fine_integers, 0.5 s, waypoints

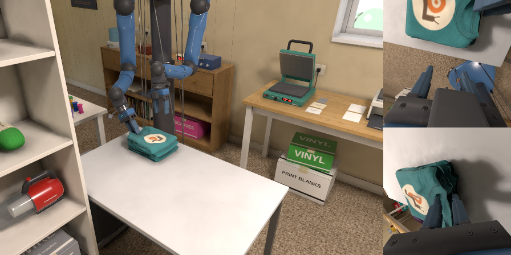R 509 -196 69, 41 40 -82, -59 -57 -57, 24. L 434 -51 149, 19 5 -98, -71 -68 -17, 60. Base. Camera 1889 -149 823, -87 16 -47, 17 99 2
50888,-19614,6876,-23590,9940,-3134,2432,43364,-5114,14892,-27675,11878,-2432,5979,0,0,0

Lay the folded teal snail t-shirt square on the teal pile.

50082,-20544,8315,-23910,10080,-2952,3032,43369,-5105,14889,-27676,11877,-2433,5979,-16,-8,1
